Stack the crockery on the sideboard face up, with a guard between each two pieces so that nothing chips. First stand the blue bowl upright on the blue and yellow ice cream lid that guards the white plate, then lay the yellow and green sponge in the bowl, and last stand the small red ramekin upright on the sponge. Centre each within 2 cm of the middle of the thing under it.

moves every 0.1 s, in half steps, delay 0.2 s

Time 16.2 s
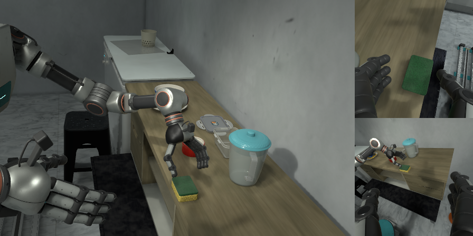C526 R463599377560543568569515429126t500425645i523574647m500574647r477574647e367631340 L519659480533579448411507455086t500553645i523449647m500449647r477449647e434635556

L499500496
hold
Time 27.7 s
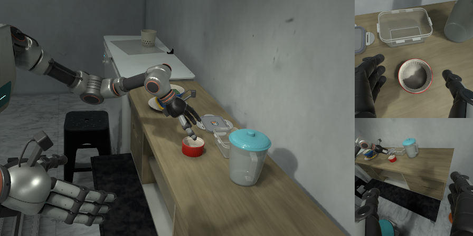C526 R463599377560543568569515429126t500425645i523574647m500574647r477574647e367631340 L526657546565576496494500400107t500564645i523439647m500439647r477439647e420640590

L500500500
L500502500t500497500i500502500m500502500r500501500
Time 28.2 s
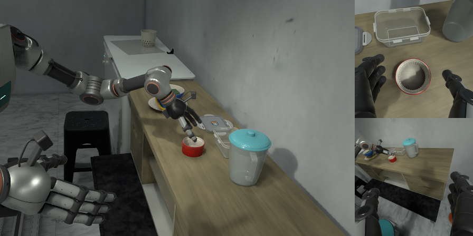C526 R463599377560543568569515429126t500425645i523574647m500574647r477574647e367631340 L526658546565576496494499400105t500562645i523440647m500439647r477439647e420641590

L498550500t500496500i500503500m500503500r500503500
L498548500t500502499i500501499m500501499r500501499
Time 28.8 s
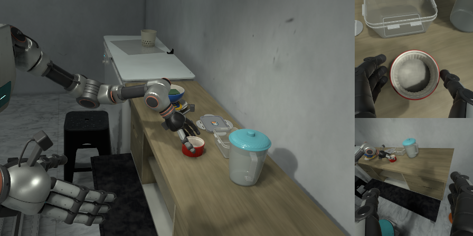C526 R463599377560543568569515429126t500425645i523574647m500574647r477574647e367631340 L526672546565576497494500400092t500556645i523446646m500446646r477446646e416645589

Lt500503500i500501500m500501500r500501500
Lt500496500i500501500m500503500r500500501
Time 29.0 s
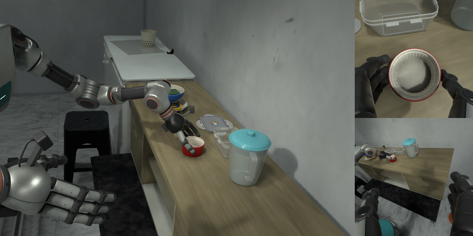C526 R463599377560543568569515429126t500425645i523574647m500574647r477574647e367631340 L526672546565576497494500400083t500552645i523453647m500451646r477453647e416645589

Lt500487500i500503500m500505500r500503500
Lt500484500i500506500m500507500r500506500
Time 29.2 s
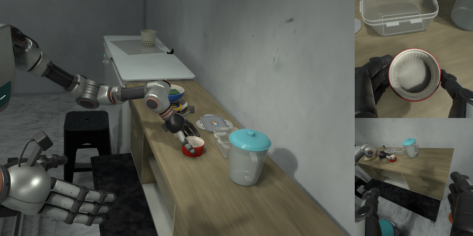C526 R463599377560543568569515429126t500425645i523574647m500574647r477574647e367631340 L526672547565576497494500400085t500554645i523453647m500451646r477453647e416645589

Lt500482499i500512499m500513499r500511499
Lt500482499i500513500m500514500
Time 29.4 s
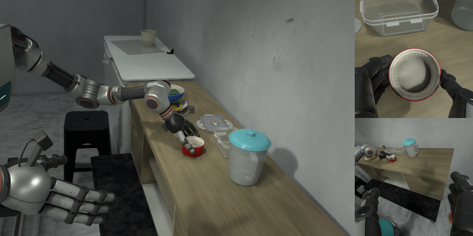C526 R463599377560543568569515429126t500425645i523574647m500574647r477574647e367631340 L526672547565576497494500400081t500551645i523454646m500452646r477455647e416645589

Lt500481499m500514500
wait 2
L500478500e504496497
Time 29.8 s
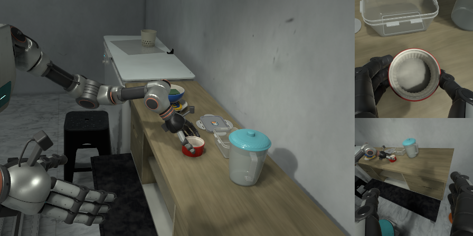C526 R463599377560543568569515429126t500425645i523574647m500574647r477574647e367631340 L526672547565576497494500400081t500551645i523454647m500452646r477455647e416645589

L500454502e508490501
L498434510500498500500e512480510
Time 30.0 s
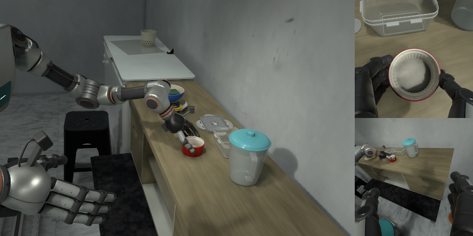C526 R463599377560543568569515429126t500425645i523574647m500574647r477574647e367631340 L526669547565576497494500400081t500551645i523454647m500452647r477456647e416645589

L494422523500496500500e511474519
L488420542500492500500
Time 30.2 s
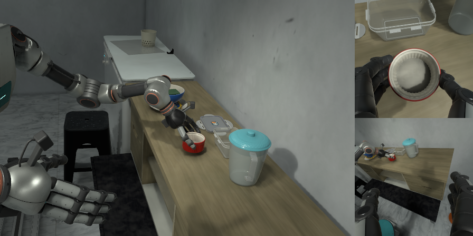C526 R463599377560543568569515429126t500425645i523574647m500574647r477574647e367631340 L525664548565576497495500400081t500551645i523454647m500452647r477456647e418643590

L484428563500486500500
L481434574500482500500
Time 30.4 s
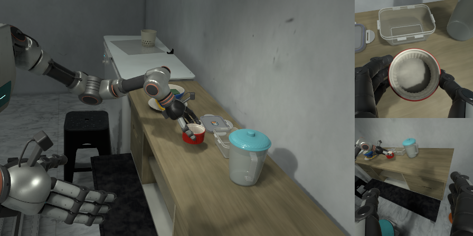C526 R463599377560543568569515429126t500425645i523574647m500574647r477574647e367631340 L524655552565576499498500400081t500551645i523454647m500452647r477456647e418639593

L480438578500482500500
L480446582500484500500e486478539
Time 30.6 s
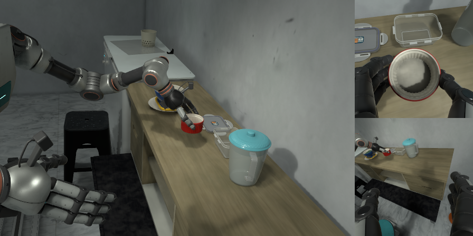C526 R463599377560543568569515429126t500425645i523574647m500574647r477574647e367631340 L522647560566575503505500400081t500551645i523454647m500452647r477456647e418636598

L479454588500484500500e482482539
L476466593500484500500e476482542
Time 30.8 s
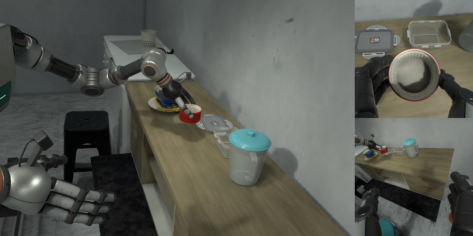C526 R463599377560543568569515429126t500425645i523574647m500574647r477574647e367631340 L519640572565575508512500401081t500551645i523454647m500452647r477456647e416634602

L476474595500482500500e472482543
L477480597500482500500e470482541
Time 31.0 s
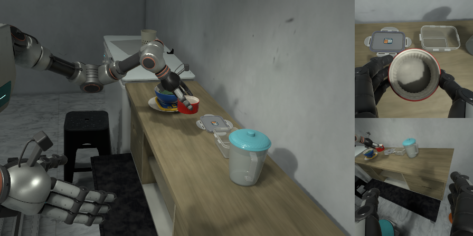C526 R463599377560543568569515429126t500425645i523574647m500574647r477574647e367631340 L517637579565575511517500401081t500551645i523454647m500452647r477456647e413632607

L475484597500480502500e468484539
L475490597502480502500e467484537
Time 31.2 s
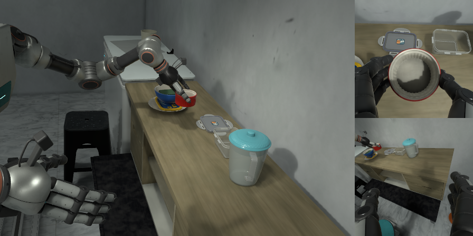C526 R463599377560543568569515429126t500425645i523574647m500574647r477574647e367631340 L515635590564575515523500403081t500551645i523454647m500452647r477456647e410630612

L475496597502482500500e463486538
L475498597500482500500e463486536
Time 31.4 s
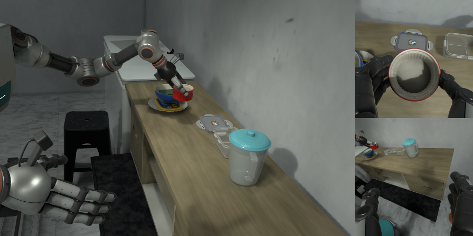C526 R463599377560543568569515429126t500425645i523574647m500574647r477574647e367631340 L512634601562576520531500405081t500551645i523454647m500452647r477456647e406628616

L475498597500482500500e464486532
L477500597500480500500e466486528
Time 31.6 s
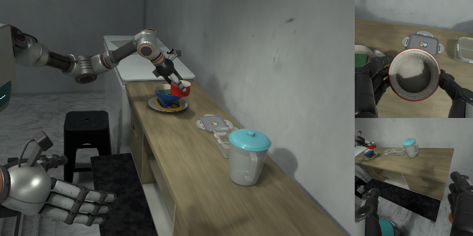C526 R463599377560543568569515429126t500425645i523574647m500574647r477574647e367631340 L509634615560576525539500408081t500551645i523454647m500452647r477456647e402627620

L477506597500480500500e468486525
L475510597502480500500e469486525
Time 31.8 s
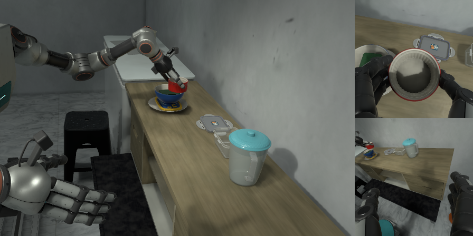C526 R463599377560543568569515429126t500425645i523574647m500574647r477574647e367631340 L507634623559576528544500410081t500551645i523454647m500452647r477456647e398625623

L476512595502480500500e471490521
L477518589500484500500e472494516
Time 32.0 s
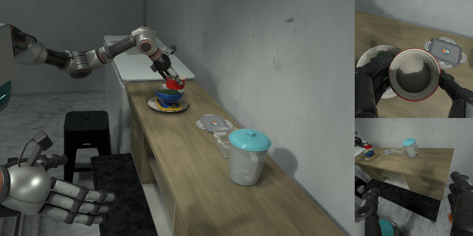C526 R463599377560543568569515429126t500425645i523574647m500574647r477574647e367631340 L503636636556576534552500415081t500551645i523454647m500452647r477456647e395624626

L480522578500488500500
L485522557502490500500
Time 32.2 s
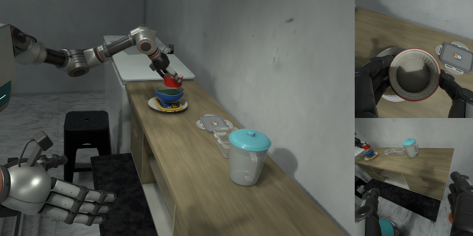C526 R463599377560543568569515429126t500425645i523574647m500574647r477574647e367631340 L501637644554576536556500417081t500551645i523454647m500452647r477456647e392623628

L489518536502492500500
L495508517
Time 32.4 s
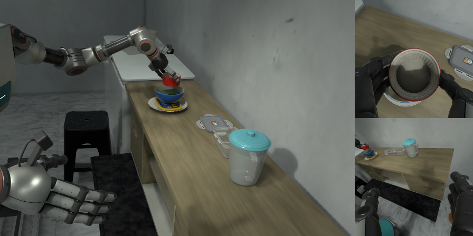C526 R463599377560543568569515429126t500425645i523574647m500574647r477574647e367631340 L499641652553576539559500419081t500551645i523454647m500452647r477456647e389623629

hold
hold
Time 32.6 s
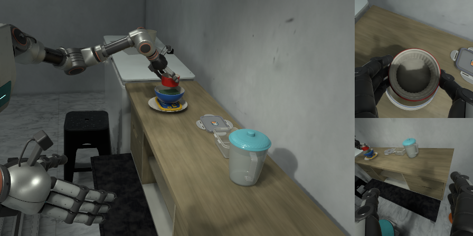C526 R463599377560543568569515429126t500425645i523574647m500574647r477574647e367631340 L499642653552576539560500420081t500551645i523454647m500452647r477456647e389623629

hold
L500510498
L500520498
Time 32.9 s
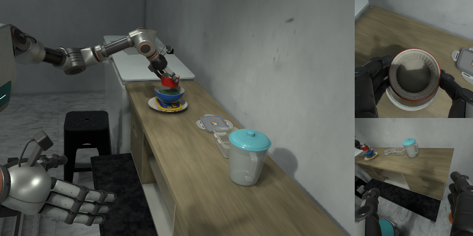C526 R463599377560543568569515429126t500425645i523574647m500574647r477574647e367631340 L499641653552575540560500420081t500551645i523454647m500452647r477456647e389623629

L500524500
L500524500
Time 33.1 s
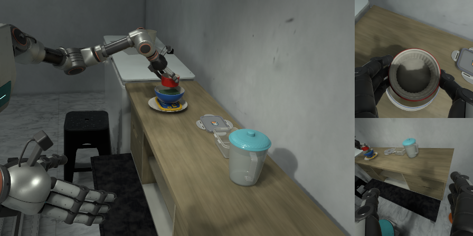C526 R463599377560543568569515429126t500425645i523574647m500574647r477574647e367631340 L499643653552575540560500420081t500551645i523454647m500452647r477456647e388623629

L500524498
L500524498
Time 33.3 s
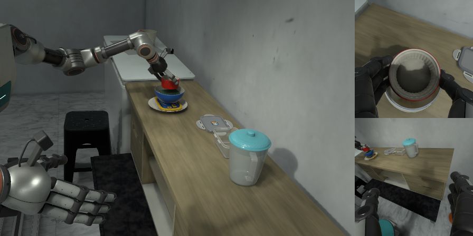C526 R463599377560543568569515429126t500425645i523574647m500574647r477574647e367631340 L499646653552575540560500420081t500551645i523454647m500452647r477456647e388624629

L500522500
L500518500
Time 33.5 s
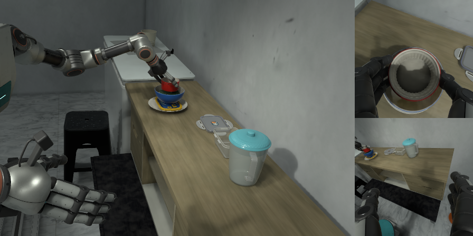C526 R463599377560543568569515429126t500425645i523574647m500574647r477574647e367631340 L499649653552575540560500420081t500551645i523454647m500452647r477456647e387625628

hold
L500502498t500486500i500508500m500510500r500507500
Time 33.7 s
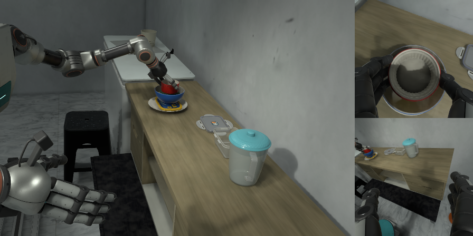C526 R463599377560543568569515429126t500425645i523574647m500574647r477574647e367631340 L499652653552575540560500420081t500551645i523454647m500452647r477456647e387626628

Lt500495500i500503500m500503500r500502500
L502500498t500501500i500499500m500499500r500499500
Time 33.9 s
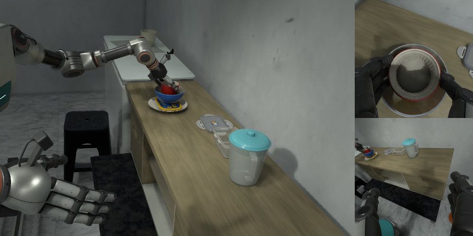C526 R463599377560543568569515429126t500425645i523574647m500574647r477574647e367631340 L499652653552575540560500420081t500551645i523454647m500452647r477456647e387626628

L501500496t500501500i500499500m500499500r500499500
L501500496t500502500i500498500m500498500r500498500
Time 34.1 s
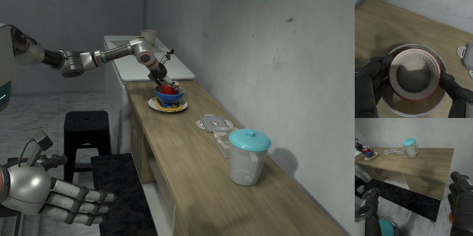C526 R463599377560543568569515429126t500425645i523574647m500574647r477574647e367631340 L499652653552575540560500420083t500552645i523454647m500451647r477455647e387626628

Lt500502500i500498500m500498500r500497500
Lt500505500i500493500m500494500r500492500
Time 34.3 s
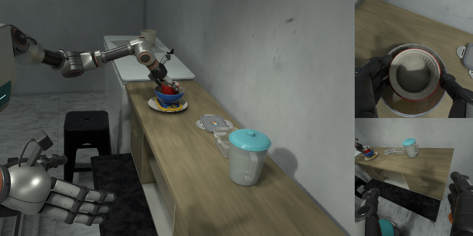C526 R463599377560543568569515429126t500425645i523574647m500574647r477574647e367631340 L499652652552575540560500420086t500554645i523452647m500450647r477453647e387626628

Lt500507500i500491500m500492500r500490500
Lt500504500m500495500
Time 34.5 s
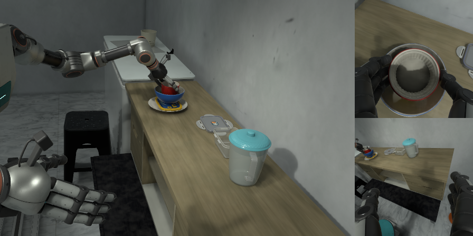C526 R463599377560543568569515429126t500425645i523574647m500574647r477574647e367631340 L499652652552575540560500420089t500555645i523450647m500448647r477451647e387626628

hold
hold
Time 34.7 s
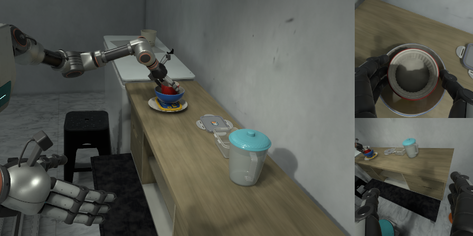C526 R463599377560543568569515429126t500425645i523574647m500574647r477574647e367631340 L499652652552575540560500420097t500558645i523444647m500443647r477444647e387626628

L500478500e506498499
L500454500e509490503
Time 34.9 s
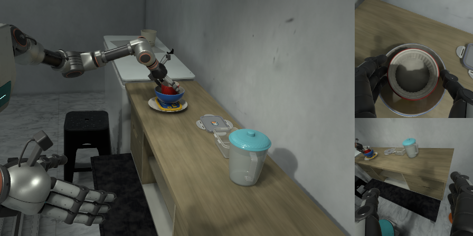C526 R463599377560543568569515429126t500425645i523574647m500574647r477574647e367631340 L499652652552576540560500420097t500558645i523443647m500443647r477443647e387626628

L498434498e509478507
L491424493e508472511
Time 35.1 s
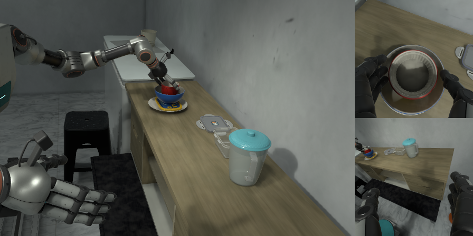C526 R463599377560543568569515429126t500425645i523574647m500574647r477574647e367631340 L499647652552575540560500420097t500558645i523443647m500443647r477443647e388625628

L473424482e492472515
L455432469
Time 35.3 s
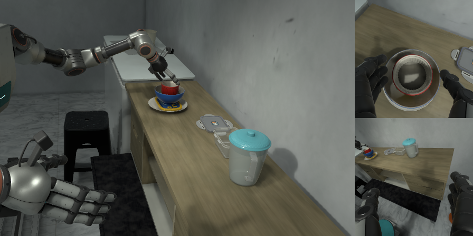C526 R463599377560543568569515429126t500425645i523574647m500574647r477574647e367631340 L498637651552575540560500420097t500558645i523443647m500443647r477443647e389622629

L439442457
L430452450
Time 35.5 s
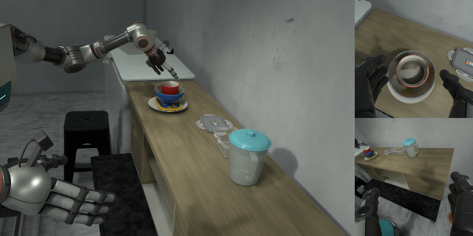C526 R463599377560543568569515429126t500425645i523574647m500574647r477574647e367631340 L494631648553575540560500420097t500558645i523443647m500443647r477443647e386619632

L432458452e459480521
L439462457e466484515
